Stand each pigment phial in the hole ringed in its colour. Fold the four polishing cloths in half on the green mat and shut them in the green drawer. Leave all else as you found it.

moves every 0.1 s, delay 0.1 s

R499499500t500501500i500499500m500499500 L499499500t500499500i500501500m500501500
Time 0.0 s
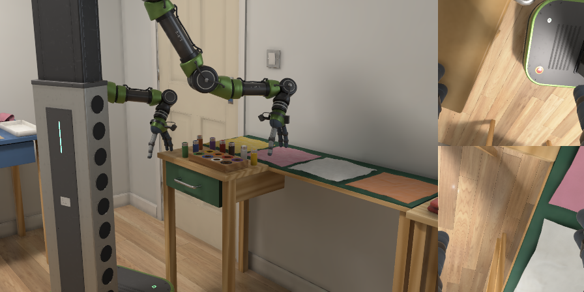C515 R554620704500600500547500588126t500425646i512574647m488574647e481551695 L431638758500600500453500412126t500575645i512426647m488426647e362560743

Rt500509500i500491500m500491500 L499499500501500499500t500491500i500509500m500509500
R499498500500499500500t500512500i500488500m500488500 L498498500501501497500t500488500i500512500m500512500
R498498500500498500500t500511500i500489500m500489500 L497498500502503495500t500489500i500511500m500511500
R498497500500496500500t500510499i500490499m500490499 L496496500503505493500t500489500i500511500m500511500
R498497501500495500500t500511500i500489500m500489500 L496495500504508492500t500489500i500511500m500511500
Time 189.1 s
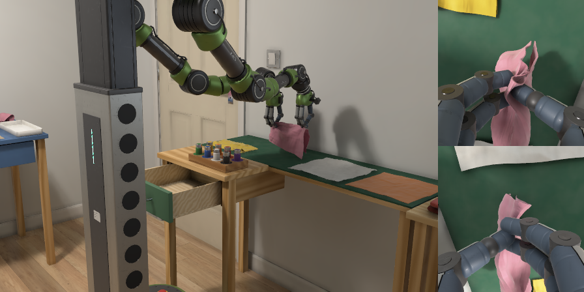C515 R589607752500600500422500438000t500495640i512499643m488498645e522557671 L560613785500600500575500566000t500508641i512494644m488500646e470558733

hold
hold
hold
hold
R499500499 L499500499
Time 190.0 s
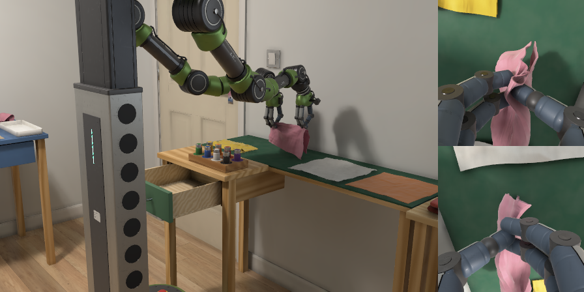C515 R589608751500600500422500438000t500495640i512499643m488498645e522557671 L560614785500600500575500566000t500508641i512494644m488500646e470558733

R494512495 L496509496
R492514494 L494511495
R491515493501500499500 L493512494501500499500
R490515491502500498500 L491513493502500498500
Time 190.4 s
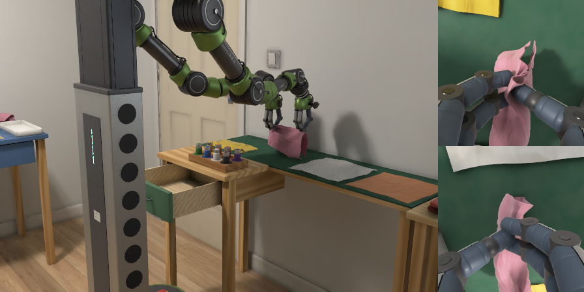C515 R587612750500600500422500438000t500495640i512499643m488498645e521559670 L559617784500600500575500566000t500508641i512494644m488500646e469559732

R488516490503500497500 L490513492503500497500
R487515489504500496500 L489513491504500496500
R486514488504500495500 L488512490504500495500
R485513488504500495500 L488511490504500495500
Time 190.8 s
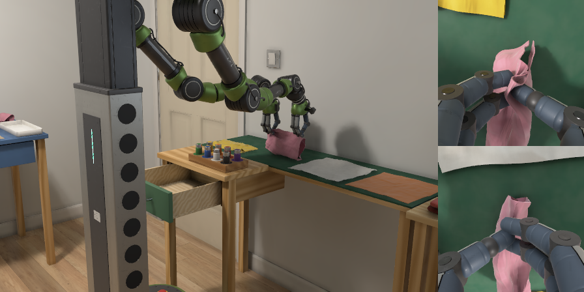C515 R584617747503600503422505438000t500495640i512498643m488498645e517564666 L556621782503600503575495566000t500508641i512494644m488500646e465564729

R485513488504500495500 L488510490504500495500
R485513488504500495500 L487510490504500495500
R485513488504500495500 L487510489504500495500
R485513488504500495500 L487510489504500495500
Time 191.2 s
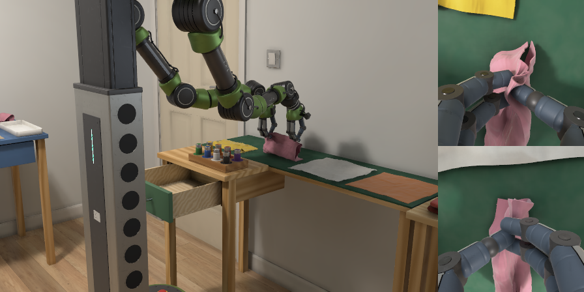C515 R579621744509599507422512438000t500495640i512498643m488498645e511571659 L553625779509599508575488566000t500508641i512494644m488500646e458570725

R485513488504500495500i500487492 L487511489504500495500
R486514487504500495500 L488511490504500495500
R486514488504500495500 L488511490504501495500
R486515488504500495500 L489511490504501495500
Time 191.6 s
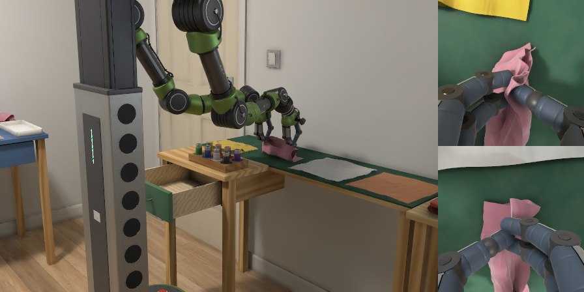C515 R575626740514598512423518439000t500495640i512498642m488498645e505577652 L549628776514598512574482565000t500508641i512494643m488500646e451576721

R486515489504500496500 L489512491504500495500
R486516489504500496500 L488513491504500495500
R487515489504500495500 L488513491504500495500
R487515488504500495500i500486492m500482489 L488511490504500495500
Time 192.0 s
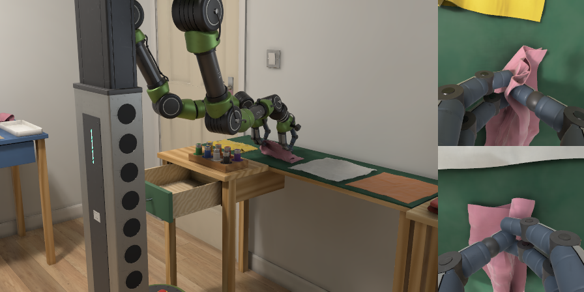C515 R571630737519597516424525440000t500496640i512499643m488495644e500580646 L546632773519597516573475564000t500508641i512494643m488500646e445579717

R486513488504500495500 L487510490504500495500
R487510489504500496500 L489507491
L493504494
L496502496501500499500
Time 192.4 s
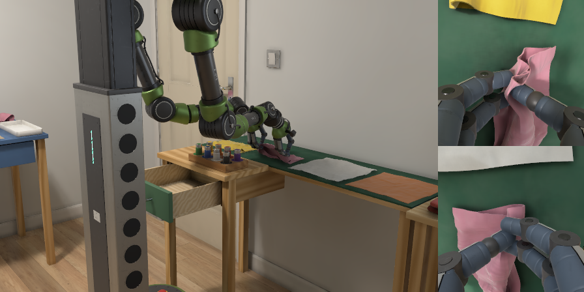C515 R567635734524595520425531441000t500496640i512499643m488495644e495583639 L543636771524595520572469563000t500508641i512494643m488500646e438582713

hold
hold
hold
hold
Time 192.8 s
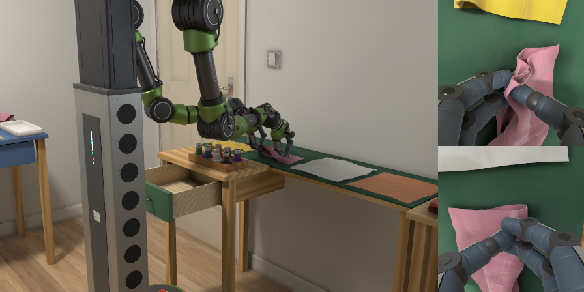C515 R567635733524595521425532441000t500496640i512499643m488495644e494584638 L542636770524595520571468563000t500508641i512494643m488500646e437583713

Rt500515492i500488493m500488491
Rt500510494i500494496m500494494 L497500498501500499500
R499498500t500493502i500512502m500513501 L496502496502500498500
R499497500t500474505i500530504m500529503 L494503495t500488494i500508496m500512492
R499496500t500469505i500527504m500534503 L494502495t500503501i500494501m500493499
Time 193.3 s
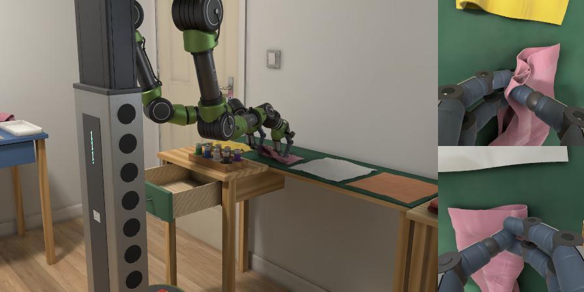C515 R567635733524595521425532441000t500495640i512503643m488500644e494584638 L542636770525594521571467562000t500508641i512494643m488500646e436583712

R499495499i500526503m500529503 L494501495500500499500t500514504i500484503m500483500
R499494499t500487501m500517501 L493500495t500518505i500483503m500480501
R499492499i500508500 L493500494t500516504i500486502m500479501
R499491499m500503499 L493499494t500507502i500494501m500488501
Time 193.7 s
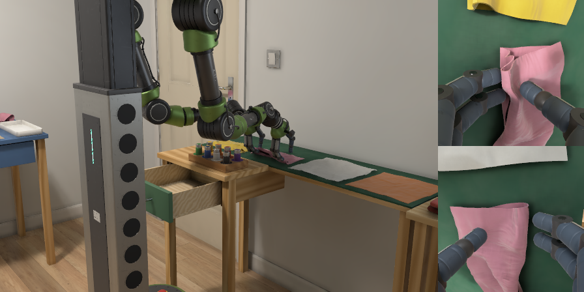C515 R567634733524595521425532441049t500466645i512532647m488532647e494584638 L540637768526594522571466562021t500521645i512480646m488485646e434584711

R499490499 L493499494t500501500m500495500
R500490499t500501500i500500499m500500499 L493499494
R500489500 L492499494
R500488500 L492500494
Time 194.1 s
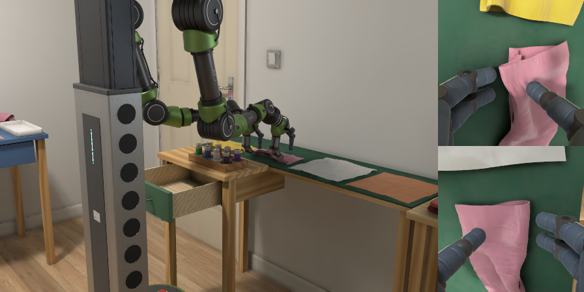C515 R567631733524595521425532441051t500465645i512533647m488534646e494584638 L538637766526594522571466562031t500524645i512477647m488477646e431585710

R501488500 L493500494
R501488501 L493499494
R502488501 L493499494
R502488502499500501500 L492499494
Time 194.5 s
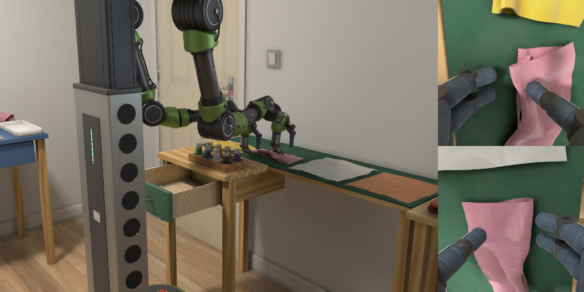C515 R567627733524595521425532441050t500466645i512533646m488533646e494584638 L536637765526594522571466562030t500524645i512477647m488477646e429585709

R502489502498500502500 L493499494
R503489502497500503500 L493499494
R503489502497500503500 L493499494
R504489503497500504500 L493498493
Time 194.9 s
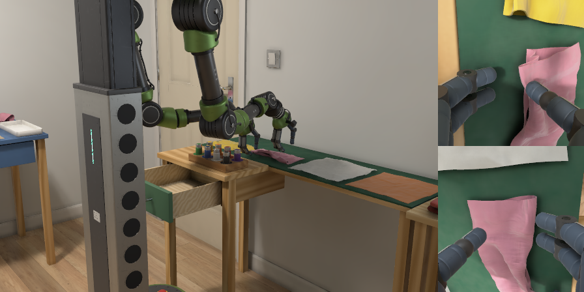C515 R568624734522596519425529441050t500466645i512533646m488533646e496583640 L533637763526594522571466562030t500524645i512477647m488477646e427586707

R504490503497500504500 L493496494
R505490504497500504500 L493496494t500505500i500496500m500496500
R505490504497500504500 L494495496t500510500i500490500m500490500
R506490504497500503500 L496494497
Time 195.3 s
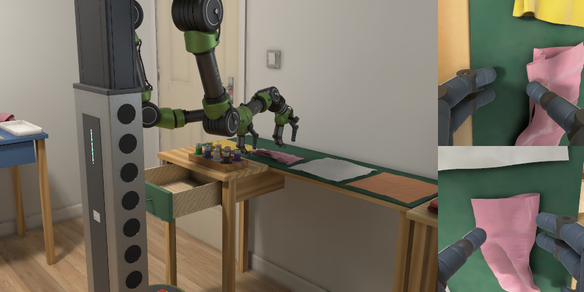C515 R569621735518597516424524440050t500466645i512533646m488533646e498582644 L531636761526594522571466562034t500526645i512475647m488475646e424586706

R506490504497500503500 L498489498
R506491504497500504500 L498485498
R506491504497500504500 L499478499499500502500
R506491504497500504500 L500475500497500504500
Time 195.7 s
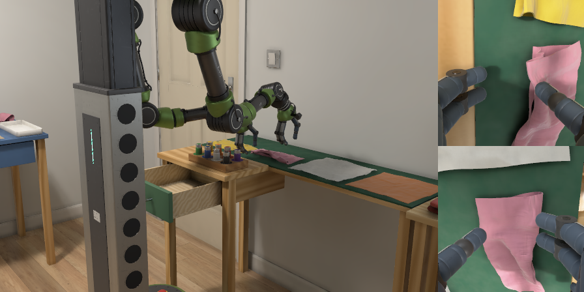C515 R571618737514598512423519439050t500466645i512533646m488533646e501580648 L531633761526594522571466562050t500534645i512467647m488467646e423587706

R506491504497500503500 L503472503496500505500
R506491504497500503500 L506473505495500506500
R506491505497500503500 L509474508495500506500
R506491505497500504500 L512476510495500506500
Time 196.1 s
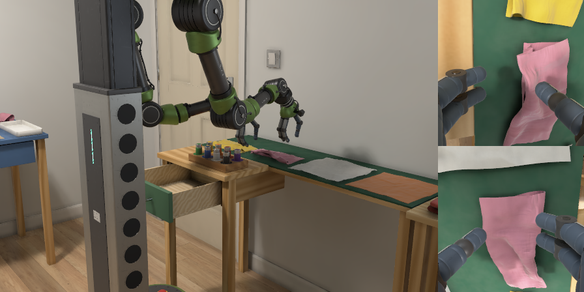C515 R573616738511599509422514439050t500466645i512533646m488533646e505577651 L532625762521596518572472563050t500534645i512467647m488467646e427586707

R506491505497500504500 L515478513495500506500
R506491504497500504500 L516481515495500506500
R506491504497500503500 L518483516495500507500
R506491503497500503500 L518485517495500507500
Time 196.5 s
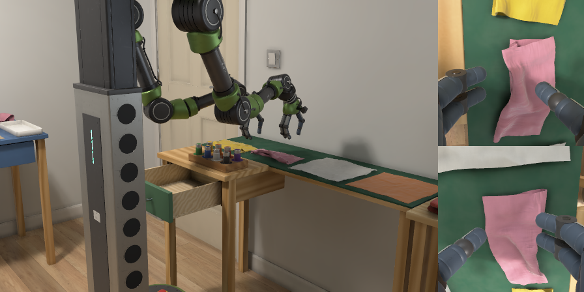C515 R575613740506600505422508438050t500466645i512533646m488533646e508574656 L536619766515598512574481565050t500534645i512467647m488467646e436583712

R505492504497500503500 L519485517495500506500
R505492503497500503500 L519485517495500506500
R504493503498500503500 L519485517495500506500
R504494503498500503500 L518485517495500506500
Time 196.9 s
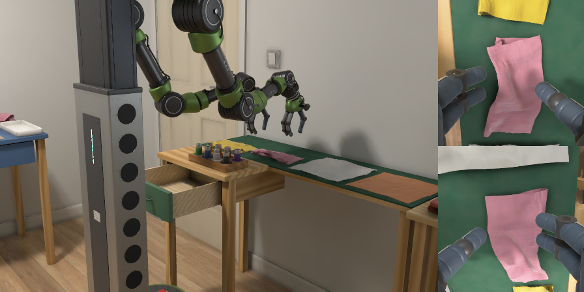C515 R577611741503600502422504438050t500466645i512533646m488533646e511571659 L542614771508599506575490566050t500534645i512467647m488467646e447578718

R503495502 L517487515495500505500
R502495502 L514488513496500504500
R501496501499500501500 L511491510497500503500
L507493507498500502500
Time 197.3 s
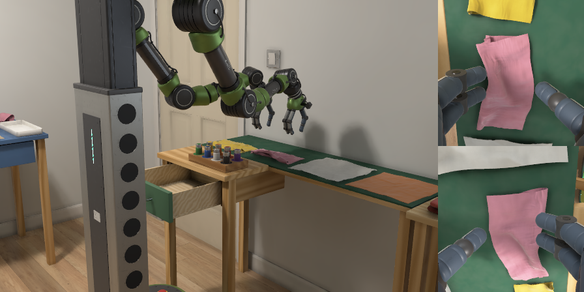C515 R578610742501600501421501438050t500466645i512533646m488533646e514569661 L548611776502600501575498566050t500534645i512467647m488467646e457572724

hold
hold
hold
hold
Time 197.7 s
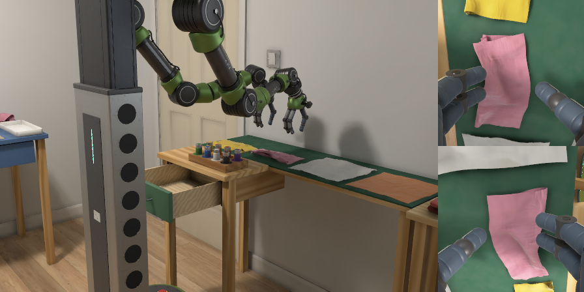C515 R579609742500600500421500438050t500466645i512533646m488533646e514568662 L549609778500600500575500566050t500534645i512467647m488467646e460569726

B500497500
B500489500
B500476500
B500463500
B500452501
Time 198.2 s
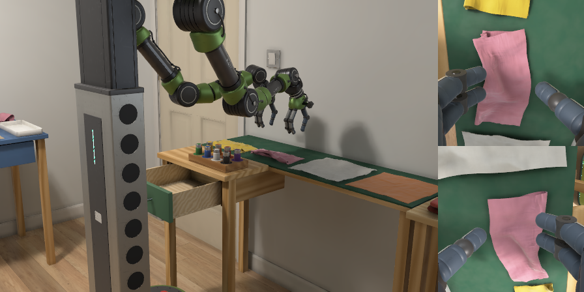C515 R581609740500600499421500438050t500466645i512533646m488533646e517568659 L551610775501600499575500566050t500534645i512467647m488467646e463569723

B500443501
B500438500
B499435500
B499436500
